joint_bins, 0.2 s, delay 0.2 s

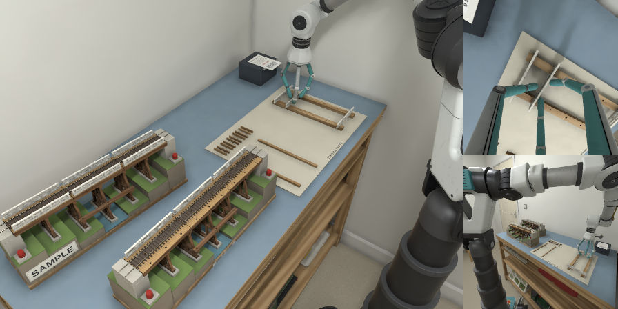R joints 64 111 -109 82 -71 49 4, 157 -721 34, 1 0 -100, -74 67 0, 35, tips 0 -13 200, 25 14 199, -25 14 200. Torso joints 485. Base. Camera 500 481 817, -7 -75 -66, -100 9 0

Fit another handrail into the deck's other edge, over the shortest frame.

128 128 128 128 128 128 128 35 128 131 128 127 128 128 130 127 128 128 128 128 128
